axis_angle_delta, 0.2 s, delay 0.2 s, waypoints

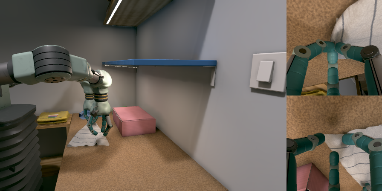R 523 -27 77, -3 4 -100, -66 75 5, 32, tips 0 -26 145, 20 12 145, -20 12 145. L 469 250 38, 1 9 -100, 8 -99 -9, 0, tips 0 10 144, 8 -2 144, -2 -4 142. Base. Camera 529 -834 385, 23 96 -17, 97 -23 1

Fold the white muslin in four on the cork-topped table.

right position: 1.8 2.7 -3.2; rotation: 0.00 0.02 -1.00 10.6; gripper: 2.5; thumb: 0.0 0.5 0.0; index: -0.5 -0.3 0.0; middle: 0.5 -0.3 0.0
left position: -0.1 0.0 -0.1; rotation: -0.84 -0.54 -0.02 0.4; gripper: 1.2; thumb: 0.0 -1.7 -1.1; index: -2.3 1.1 -1.7; middle: 1.6 1.2 -1.5
base: 0.0 0.0 0.0
